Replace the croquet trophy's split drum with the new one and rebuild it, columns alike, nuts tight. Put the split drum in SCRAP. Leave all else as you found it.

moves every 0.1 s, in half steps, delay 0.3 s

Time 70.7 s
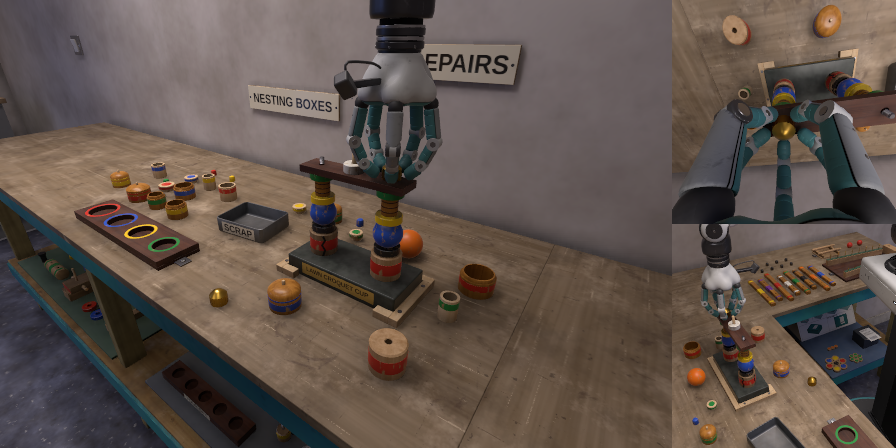C527 R519536380500600500526500596036t500474647i525492646m515521646r485521647l475492647e447418333

R499498497500604500500
R499498497500606500500
R501498498500606500500
R501498498502606501500
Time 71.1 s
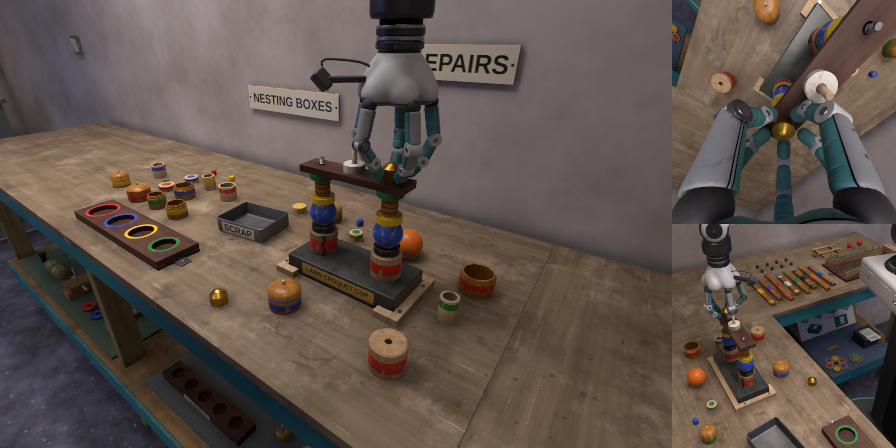C527 R519536380500600500587500549035t500474647i525492646m515521646r485521647l475492647e447418332

R499498497502606501500
R499498497500606500500
R499498497500606500500
R498498499500606500500
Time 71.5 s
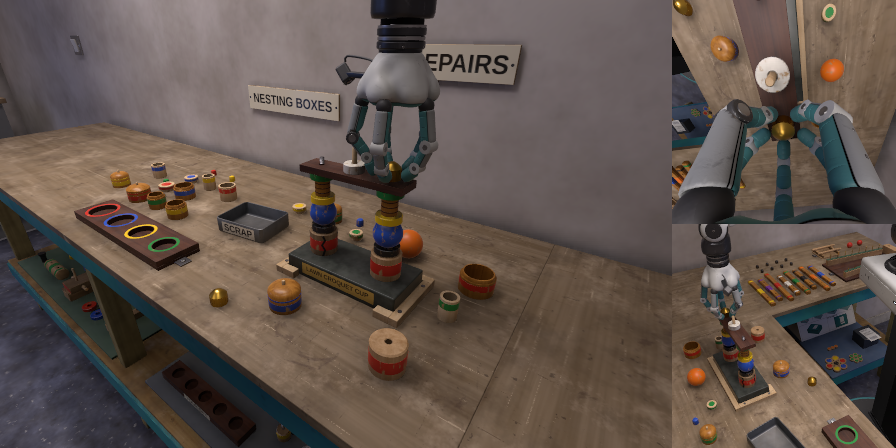C527 R519536380500600500596500472035t500474647i525492646m515521646r485521647l475492647e447418332

R499498497500606500500
R499498497500604500500
R499500497500604500500
R499498497500606500500
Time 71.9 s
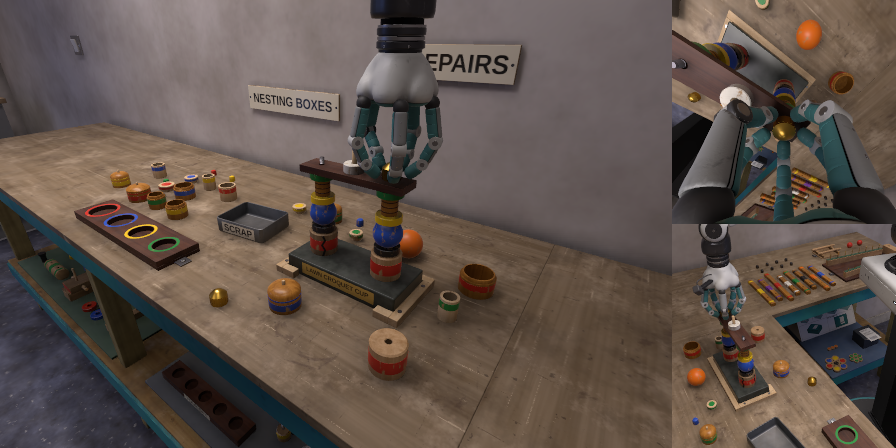C527 R519536380500600500547500412035t500474647i525492646m515521646r485521647l475492647e447418332

R499498497500606500500
R499498497500606500500
R499498497500578500500
R499498497500536500500
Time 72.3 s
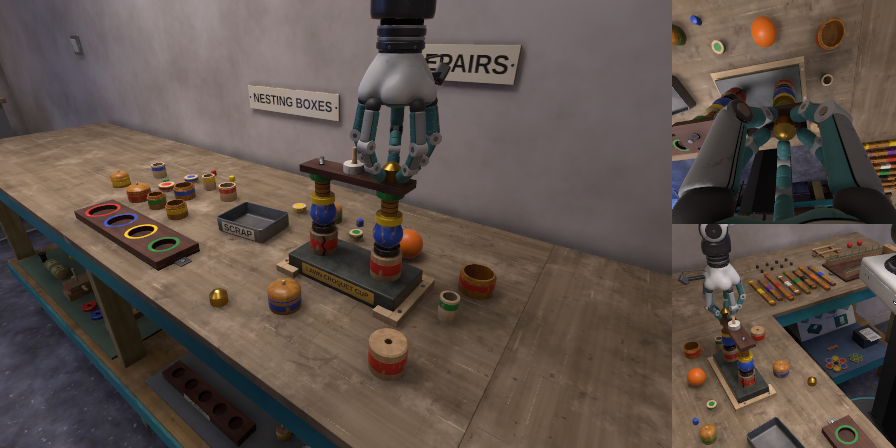C527 R519536380500600500470500405035t500474647i525492646m515521646r485521647l475492647e447418333

hold
hold
R499498497501496498500t500502500i499500500m499499500r502498499l502501500
Rt500505500i496501500m497496500r504495499l505502500
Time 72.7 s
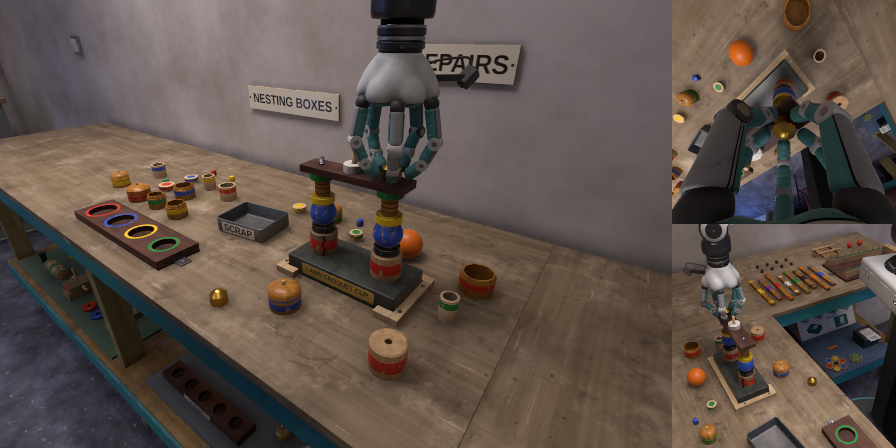C527 R519536380500600500431500428035t500474647i525492646m515521646r485521647l475492647e447418332

R499498497500496500500
R499498497500488500500t500505500i496501500m497496500r503496500l505501500
R499500497500452500500t500505500i496501500m497496500r503497500l505501500
R498498499500414500500t500505500i496501500m497496500r500501500l505501500
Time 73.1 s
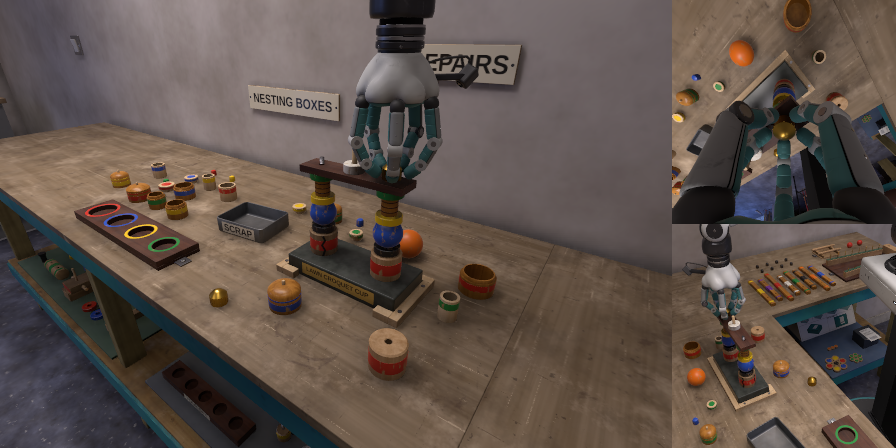C527 R519536380500600500432500427030t500477647i523492646m514519647r487518646l478493647e447418332

R499498497500398500500t500500499i496502501m500499500r500501500l501501500
R499500497500396500500t500503498i497501498m497495497r503496498l505502497
R499500497500394500500t500507496i492503495m494490494r507490495l510504494
R499498497500394500500t500512494i487504491m491486491r510486491l516505491
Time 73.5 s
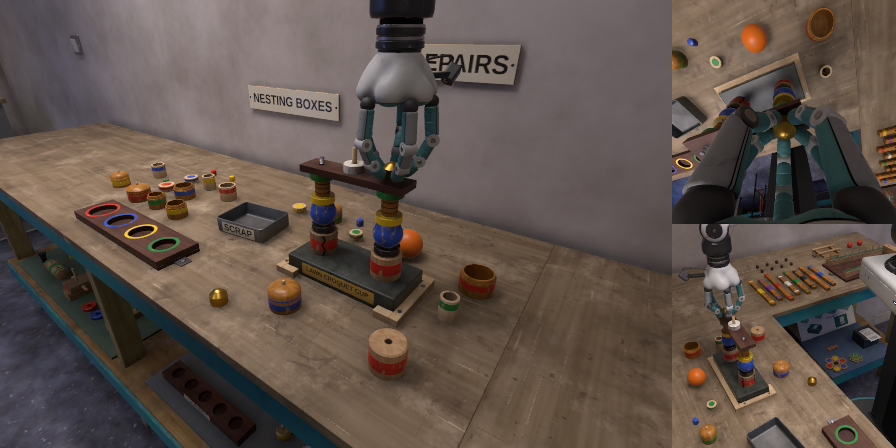C527 R519536380500600500470500405024t500481648i520494647m512517648r488517647l482494648e447418332

R501498498500394500500i486504492m490486491l516506491
R501498498500394500500
R501496498500394500500
R500496500500396500500
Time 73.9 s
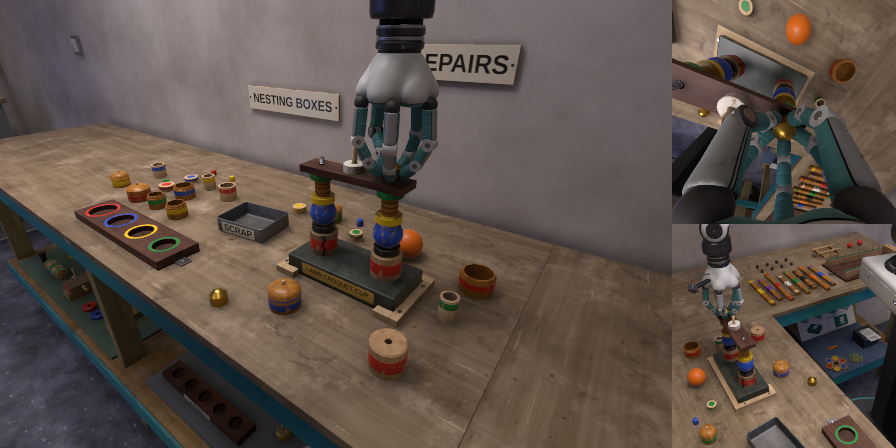C527 R518536380500600500547500412022t500481646i518494646m511516647r489515646l483494647e447418332

R500496500500396500500
R500496500500394500500
R500496500500394500500
R498496499502394501500
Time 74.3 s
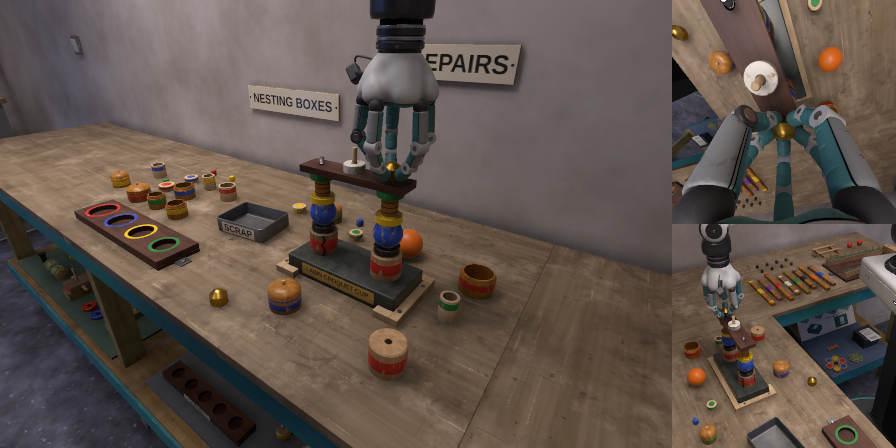C527 R519536380500600500596500471022t500481646i518494646m511516646r489515646l483494647e447418333

R498496499502394501500
R500496500501394498500
R498496499501394498500
R498496499500394500500
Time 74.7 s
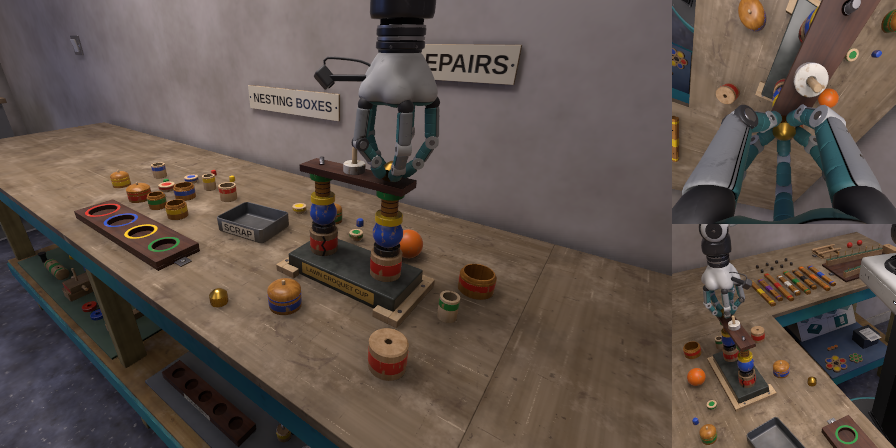C527 R519536380500600500588500548022t500481646i518494646m511516646r489515646l483494647e447418333

R498496499500396500500
R498496499500396500500
R498496499500394500500
R498496499500394500500
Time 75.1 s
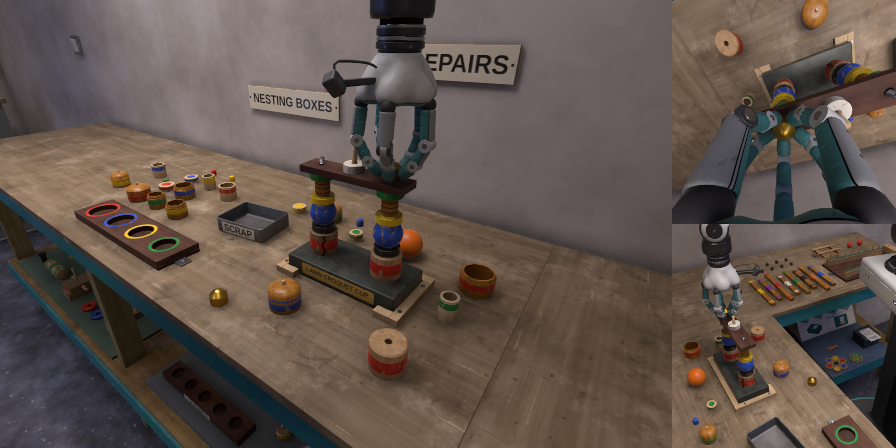C527 R519536380500600500527500596022t500481646i518494646m511515646r489515646l483494647e447418332

R498496499500394500500
R498496499500394500500
R498496499500394500500
R498496499500394500500
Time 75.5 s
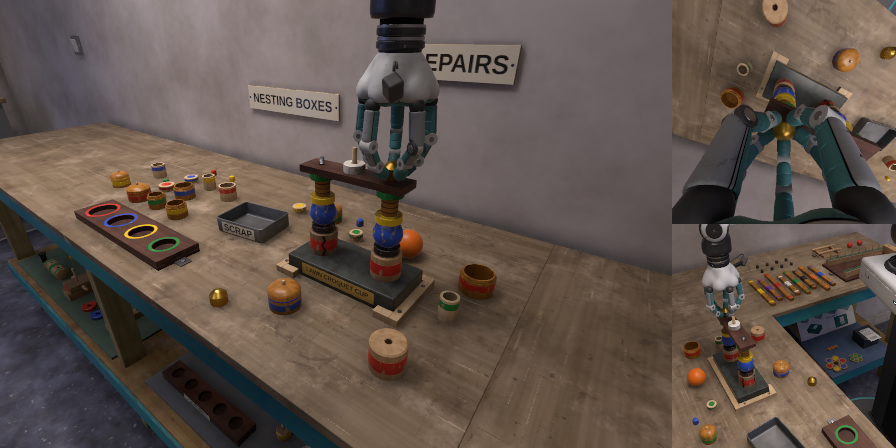C527 R519536380500600500451500587022t500481646i518494646m511515646r489515646l483494647e447418332

R498496499500394500500
R499496497500394500500
R499496497500396500500
R499496497500422500500
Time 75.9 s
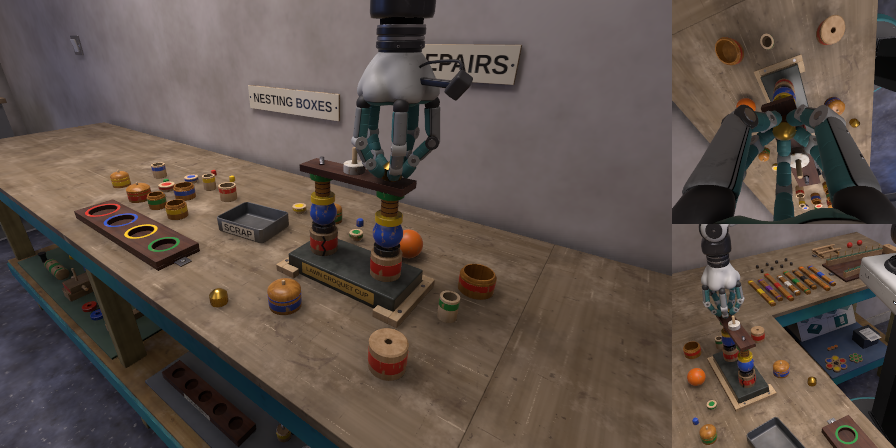C527 R519536380500600500403500525022t500481646i518494646m511515646r489515646l483494647e447418332

R499496497502464501500
hold
hold
hold
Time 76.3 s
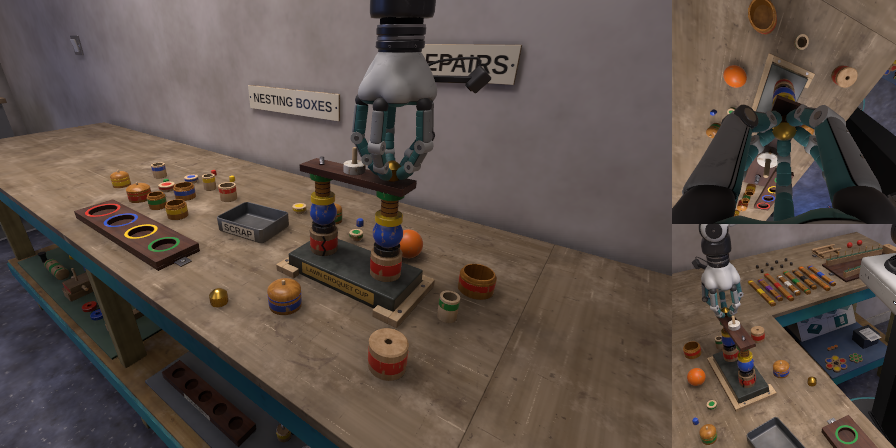C527 R519536380500600500407500462022t500481646i518494646m511516647r489515646l483494647e447418333

hold
Rr508487493
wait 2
Rt500508496i491503495m493491494r506491495l511504494
R499496497500502500500t500502499i497501499m498497499r502497499l503501499
Rt500499500i501500500m500501500r500501500l499500500
R499496497501510498500
R499496497501546498500m500501499r499501499
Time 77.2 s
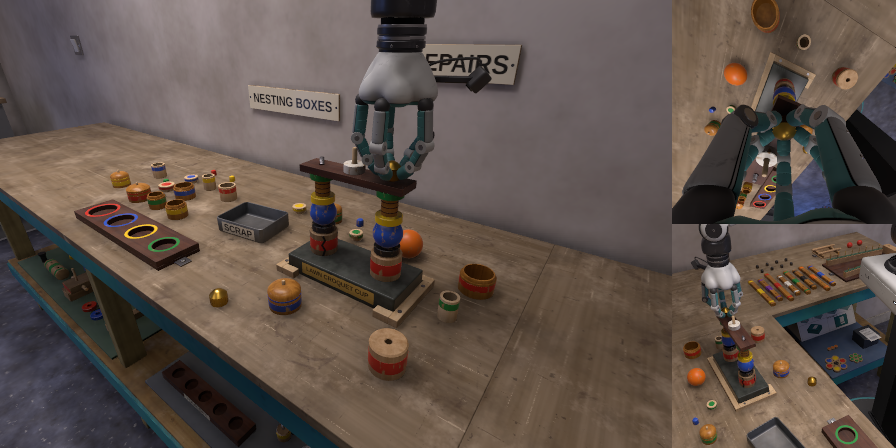C527 R519536380500600500408500462022t500481646i518494646m511516647r489515647l483494647e447418332

R498498499500584500500t500499499i501500499m500501499l499500499
R498498499499602502500t500497499i503499499m502503499r498502499l497499499
R499498497500606500500t500495500i505498500m503504500r497503500l494497500
R499498497500606500500t500495500i506499500l495498500
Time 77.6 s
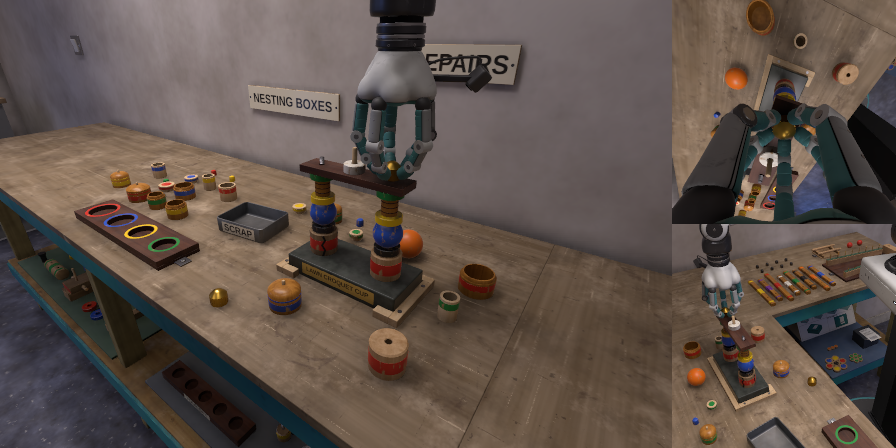C527 R519536380500600501403501477025t500480647i520493646m512517647r488517647l481494647e447417332

R499498497500606500500t500497500i503499501m501502500l497499500
R499500497500606500500i500500501
R499500497500606500500t500501500
R499498497502606501500
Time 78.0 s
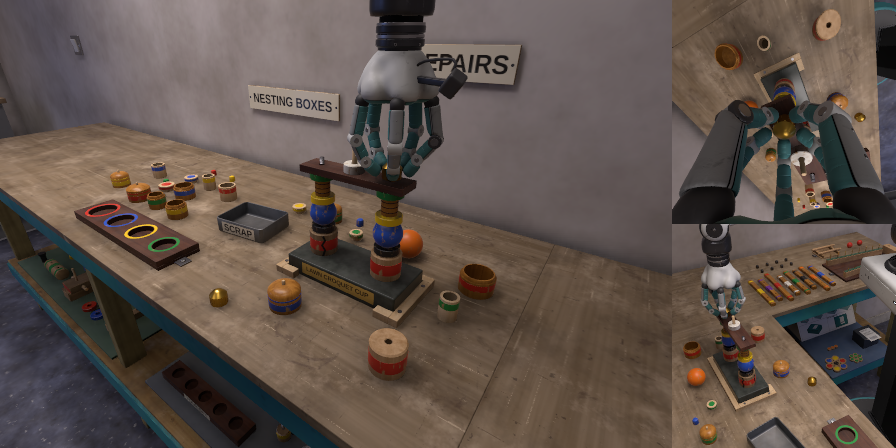C527 R519535380500600500414500552034t500475646i524492646m515521646r486519646l476492647e447417332

R499498497502604501500
R499498497500604500500
R499498497500606500500
R501498498500606500500
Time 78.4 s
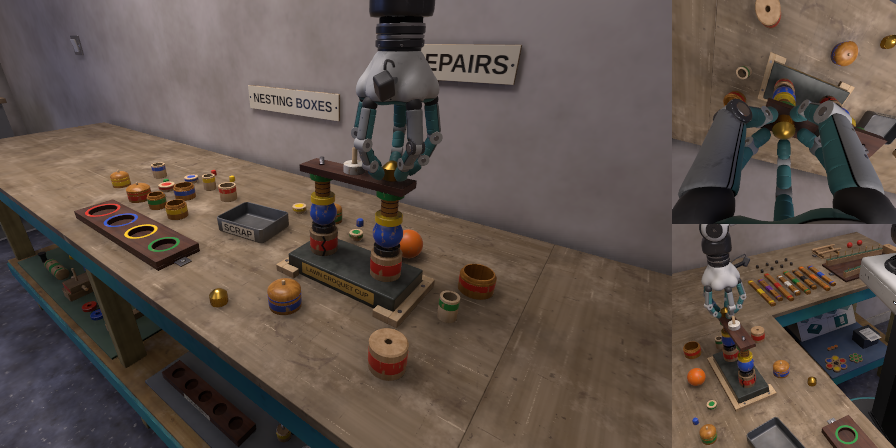C527 R519536380500600500477500597035t500475646i525492647m515521646r485520647l476492646e447418332

R499498497500606500500
R499498497500606500500
R499498497502606501500
R499498497502606501500
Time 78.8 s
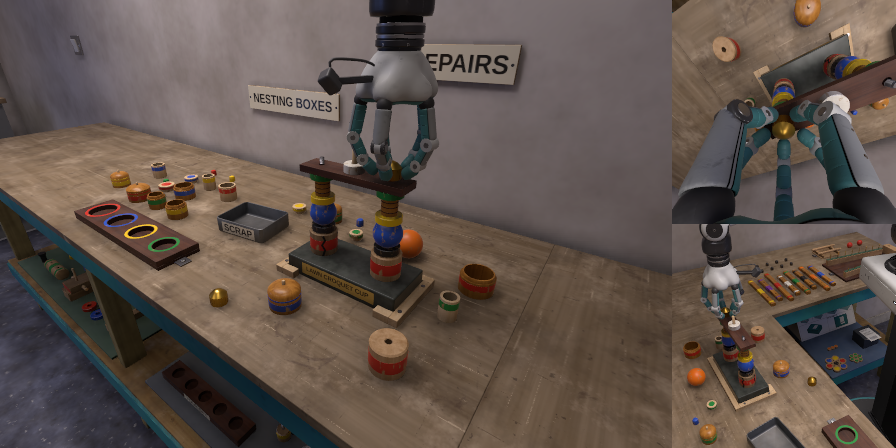C527 R519536380500600500553500585034t500475646i524492647m515521646r485520647l475492646e447418332

R499498497500606500500
R499498497500606500500
R498498499500606500500
R499498497500604500500
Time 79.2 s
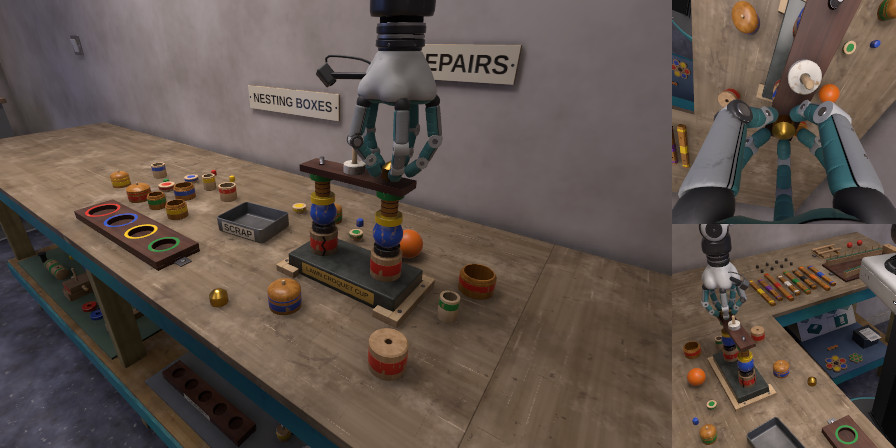C527 R519536380500600500598500521034t500475646i524492647m515521646r485520647l475492646e447418332

R499498497500604500500
R499498497500606500500
R499498497501606498500
R499498497501606498500
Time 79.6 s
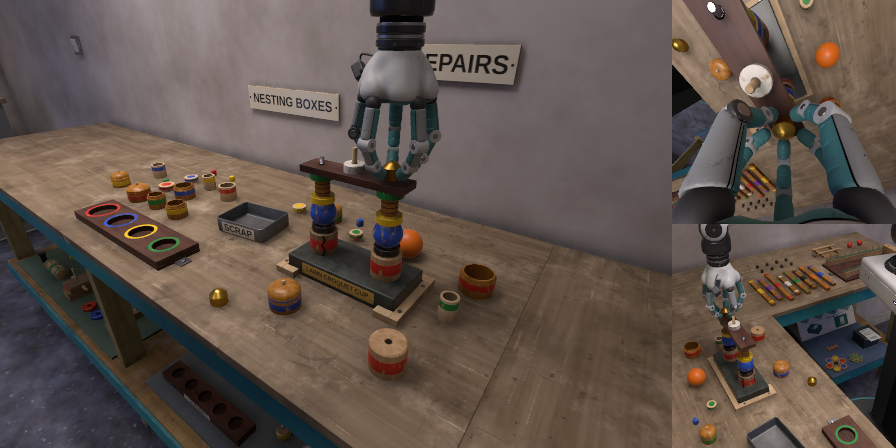C527 R519536380500600500584500445034t500475646i524492647m515521646r485520647l475492646e447418332

R499498497502606501500
R501498498502606501500
R501498498500606500500
R499498497500604500500
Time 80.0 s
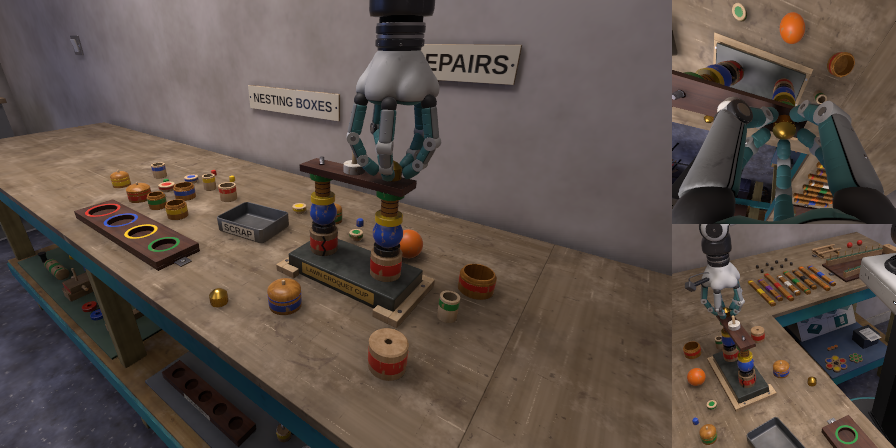C527 R519536380500600500519500402034t500475646i524492647m515521646r485520647l475492646e447418332

R499498497500578500500
R499498497500536500500
hold
hold
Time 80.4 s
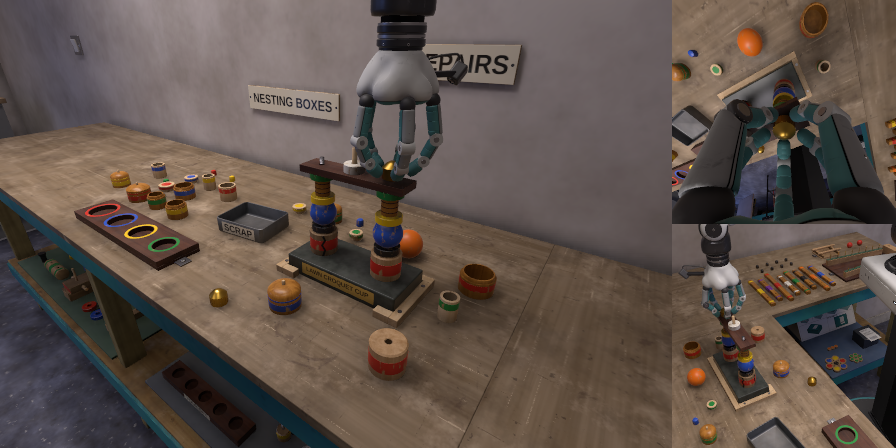C527 R519536380500600500443500417034t500475646i524492647m515521646r485520647l475492646e447418332

hold
hold
R499500497
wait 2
Rm501500500
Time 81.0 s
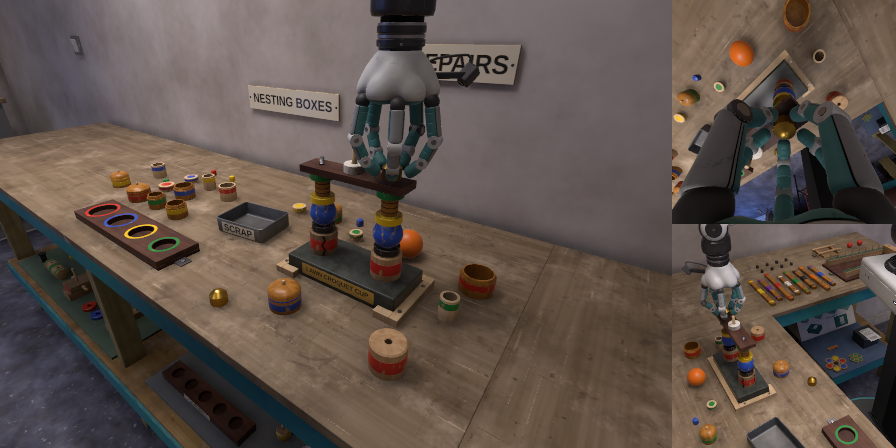C527 R519536380500600500431500427034t500475646i524492647m515521646r485520647l475492646e447418332

R499498497500498500500t500503500i496502500m499497500r502497500l503501500
R499498497500496500500t500504500i495502500m498496500r503496500l504501500
R498498499500496500500t500504500i495502500
R498498499500488500500t500504500i494502500m497497500r503496500l504502500
R499498497500454500500t500504500i494502499m497497500r503496500l504502500
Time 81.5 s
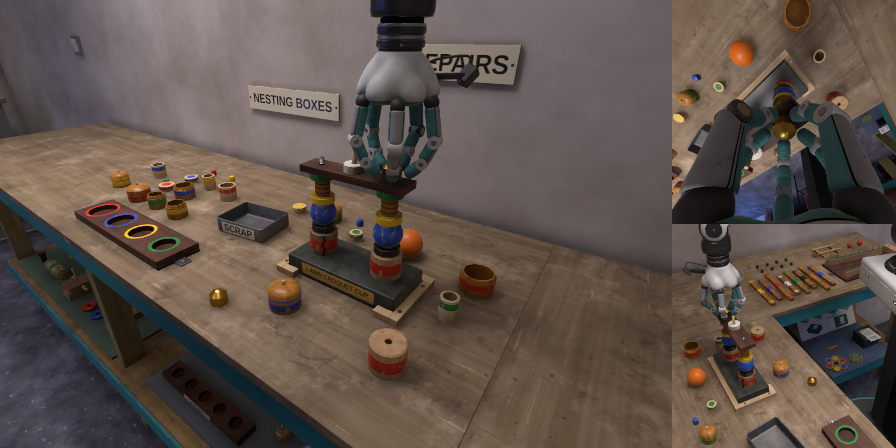C527 R519536380500600500432500427034t500475646i524492647m515521646r485520647l476492646e447418332

R499498497500416500500t500504500i499500499m497496500r502498500l504502500
R499500497500398500500t500499500m501500500r501500499l505501500
R499500497500394500500t500503498i492502496m498496497r505495496l505501497
R499500497500394500500t500507496i486504494m494491494r508490493l510503494
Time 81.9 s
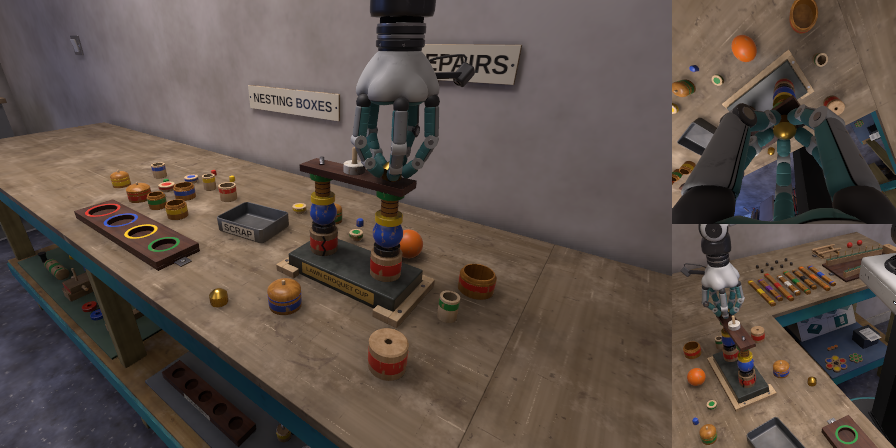C527 R519536380500600500445500417025t500480647i519495648m512517647r488516647l480494647e447418332

R501498498500394500500t500512494i481505491m491486491r511486491l514505491
R501498498502394501500
R499498497502394501500t500510495i483505491m492488493
R499498497500396500500
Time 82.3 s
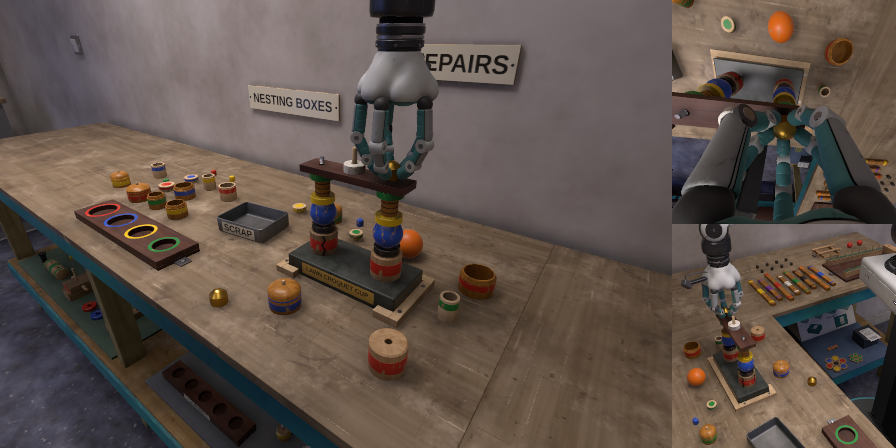C527 R518536380500600500519500402023t500481646i519495647m511517646r488515647l482494646e447418333

R498498499500396500500
R498498499500394500500
R501498498500394500500
R501498498500394500500
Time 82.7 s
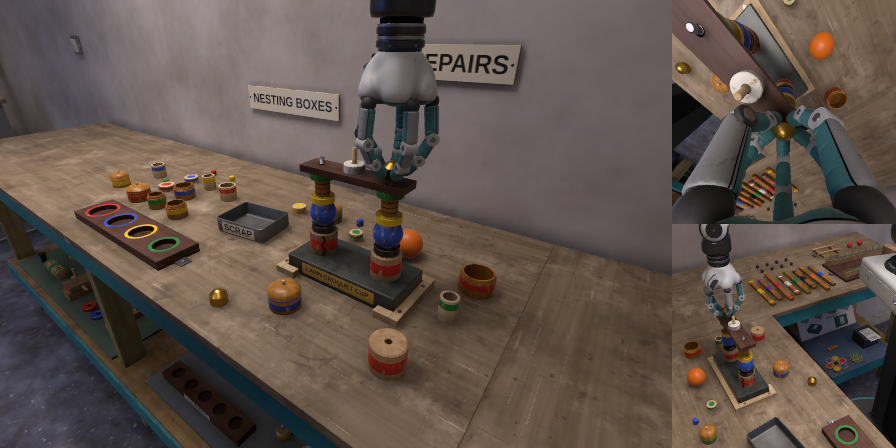C527 R519536380500600500583500444022t500482646i518495647m510516646r488515646l482494646e447418332

R501498498500394500500
R498498499500394500500
R498498499500394500500
R500498500500394500500m494488493r512488492l514506492
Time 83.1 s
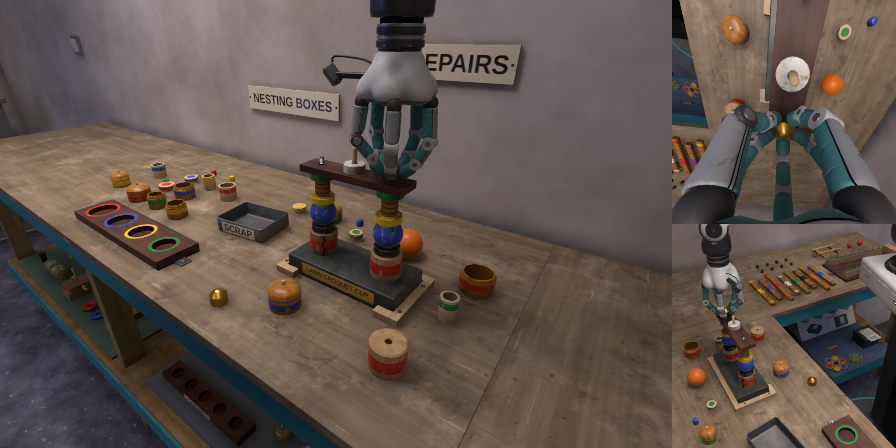C527 R519536380500600500598500520022t500481646i518495647m510516646r488514647l482494646e447418332

R500498500500396500500
R498498499501396498500
R498498499501394498500
R498498499500394500500
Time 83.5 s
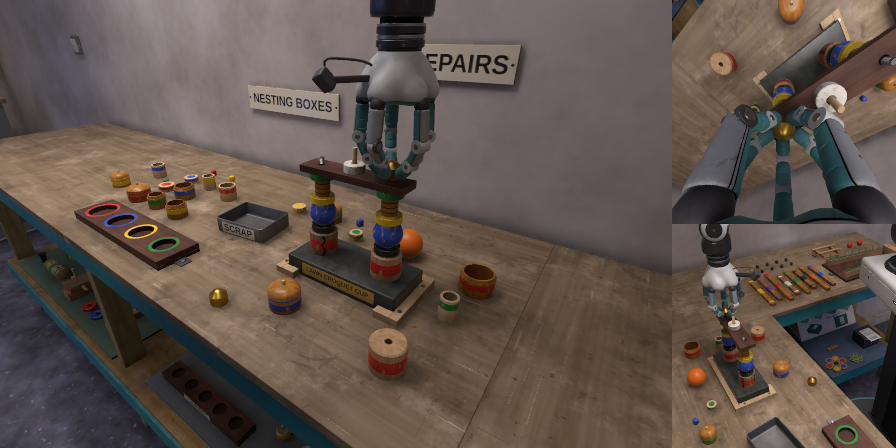C527 R519536380500600500554500584022t500481646i518495647m510516646r488514647l482494646e447418332

R498498499500394500500
R498498499500394500500
R498498499500394500500
R498498499500394500500
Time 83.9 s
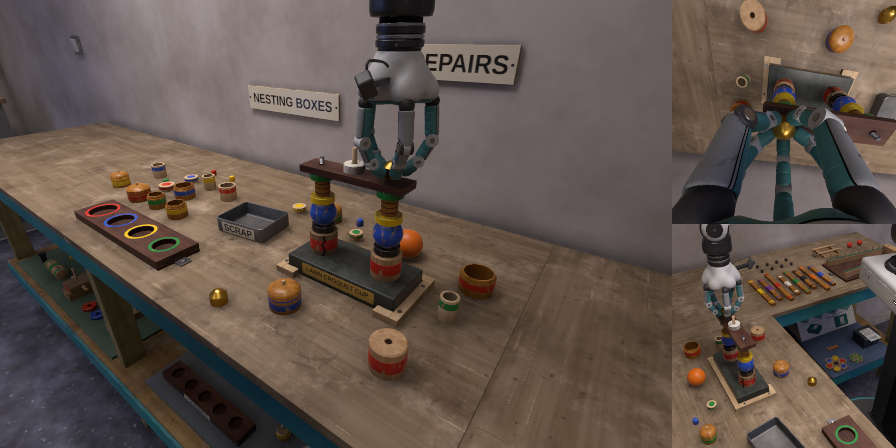C527 R519536380500600500478500598021t500481646i518494647m511515646r488514647l482494646e447418332

R498498499500394500500
R498498499500396500500
R498498499501396498500
R498498499501394498500
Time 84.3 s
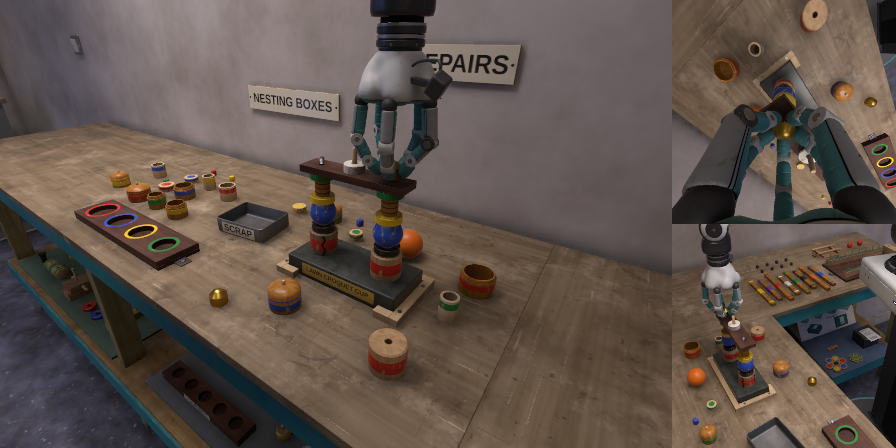C527 R519536380500600500415500553021t500481646i518494647m511515646r489515647l482494646e447418332

R499498497500422500500
R499498497500464500500
hold
hold
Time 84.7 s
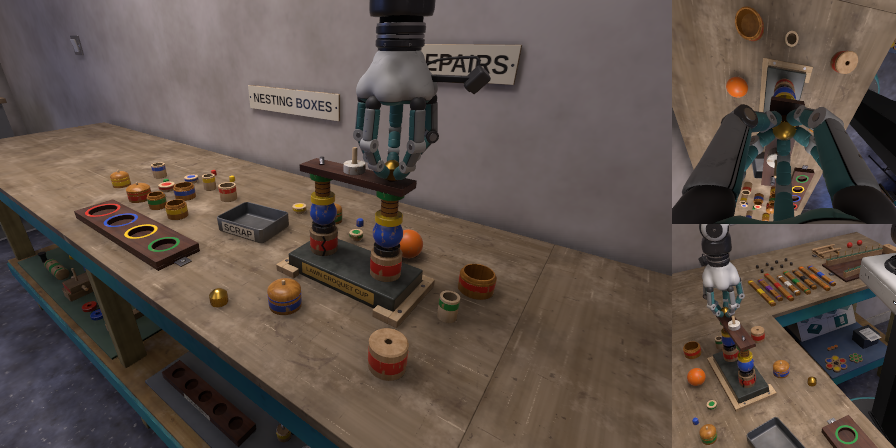C527 R519536380501600500403501477021t500481646i518494647m511515646r489515647l482494646e447418332

Rt500507496i488504494m494492495r508491494l510504494
R498498499500502500500t500502499i496501499m498498499r502497499l503501499
Rt500499500i501500500m501500500r500501500l499500500
R499498497502510501500
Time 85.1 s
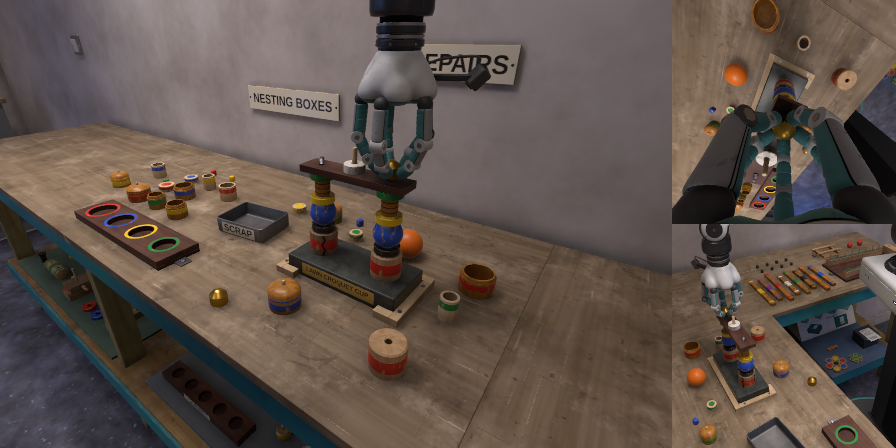C527 R519536380500600500408500461022t500481646i518494647m511516646r489515647l482495646e447418332

R499498497502544501500t500499500m500500499r499501500l499500500
R499498497500580500500i500500499m500501499
R499498497500596500500t500497499i503499499m501503499r498502499l497499499
R499498497500598500500t500495499i506498499m502505500r496505499l495498499
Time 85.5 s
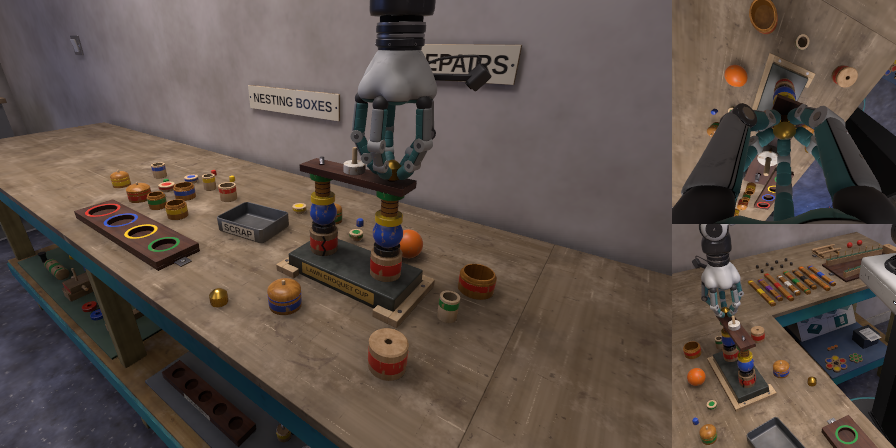C527 R519535380500600500405500469025t500480647i520494648m513516646r488516647l481494647e447418332

R499500497500600500500t500495500m503505501r497504499l495497500
R499500497500600500500t500498501i503499500m502502501l497498501
R499498497500600500500m500500501r500501500
R499498497500600500500i499500500
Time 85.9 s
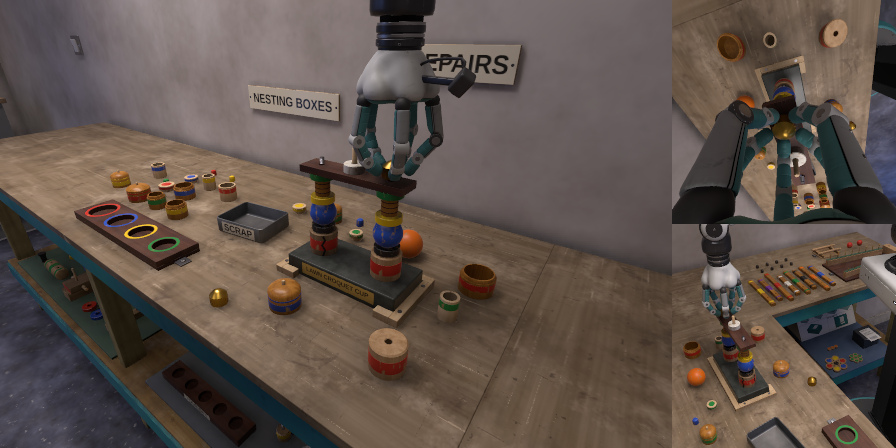C527 R519535380500600500408500538032t500476646i523492647m514520646r486519646l478493646e447417332

R500498500500598500500
R500498500502598501500
R499498497502600501500
R500498496500600500500
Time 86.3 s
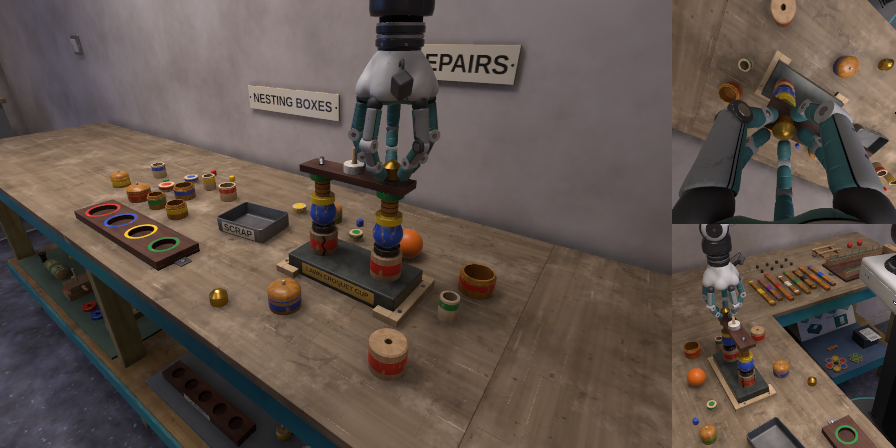C527 R519536380500600500459500591035t500475647i525492647m515521647r485521646l475492647e447418332

R499498497500600500500
R499500497500600500500
R499500497500598500500
R499498497500598500500
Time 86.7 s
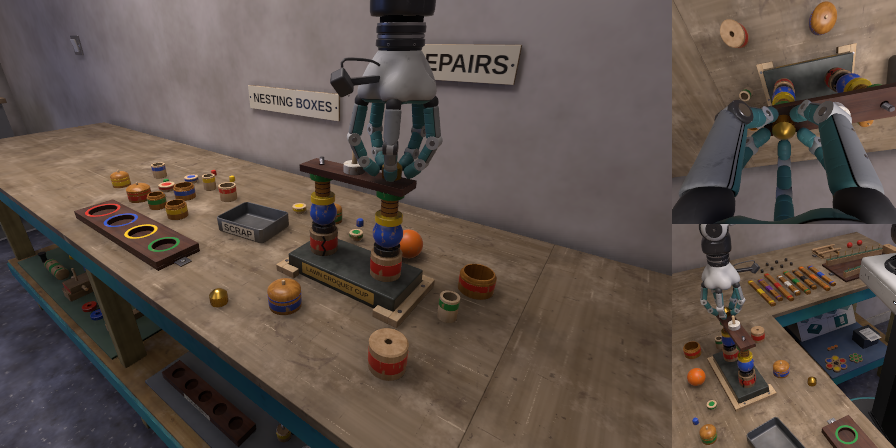C527 R519536380500600500532500595035t500475647i524492647m515521647r485521646l475492647e447418332

R499498497500600500500
R499498497500594500500
R499498497500558500500
hold
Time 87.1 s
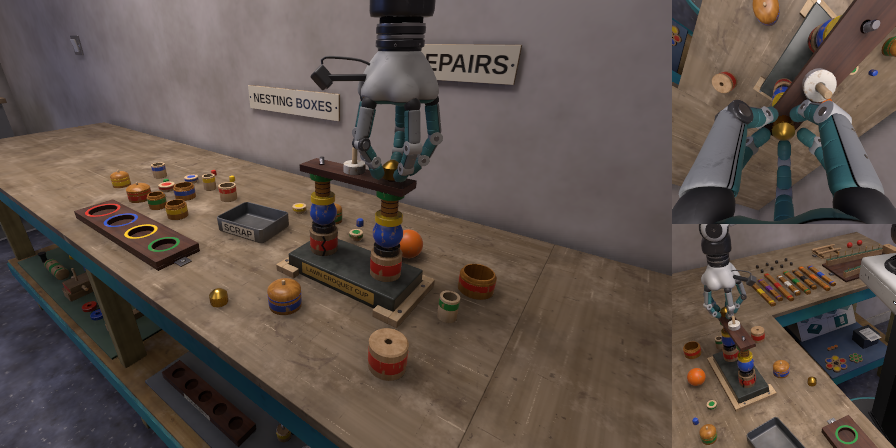C527 R519536380500600500588500548035t500475647i524492647m515521647r485521646l475492647e447418332

hold
hold
Rt500504500i497501500m498497500r501498500l503501500
R499498497502496501500t500505500i495502500m497495500r502496500l505502500
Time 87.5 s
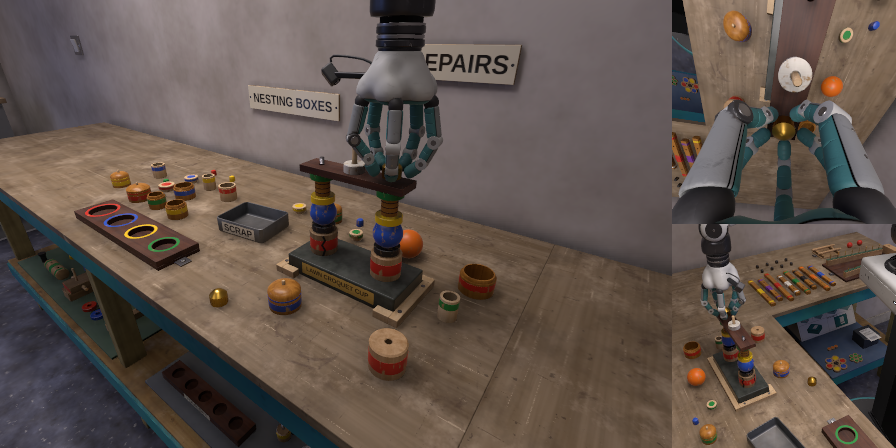C527 R519536380500600499599500515035t500475647i524492647m515521647r485521646l475492647e447418332

Rt500505500l505502500
R499498497501488498500t500505500i495502500m497495500r503496500l505502500
R499498497501452498500t500505500i495502500m496495500r503497500l505502500
R499498497500414500500t500500499i495502500m499499500r503496501l503501500
R501500498500398500500t500503499i497501499m498496498r501498499l503501498
